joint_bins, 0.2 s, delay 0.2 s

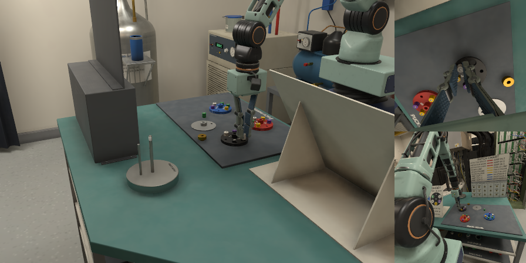R joints -3 43 5 99 -6 39 -76, 540 61 50, 0 -1 -100, 100 -4 0, 13. Torso joints 446. Base. Camera 1083 847 470, -40 -82 -41, -90 44 0

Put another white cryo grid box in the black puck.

129 130 129 127 128 128 127 51 128 128 128 128
